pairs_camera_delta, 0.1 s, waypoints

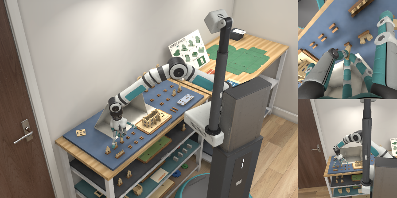R -171 221 2065, 8 76 65, -76 -37 53, 3, tips 0 -9 146, 100 -32 140, 6 8 147, -6 8 147, -97 -32 141. Base. Camera 1461, -1 -81 -58

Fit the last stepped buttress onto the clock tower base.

position x=+3 y=-9 z=-6 rotation rx=+0.0 ry=+0.1 rz=-0.1 grip=-3 thumb thumb_x=+0 thumb_y=+15 thumb_z=-9 index index_x=+1 index_y=+0 index_z=+0 middle middle_x=-9 middle_y=-12 middle_z=-10 ring ring_x=+8 ring_y=-10 ring_z=-8 little little_x=+5 little_y=+1 little_z=+2 | base forward=+0 left=+0 turn_left=+0.0
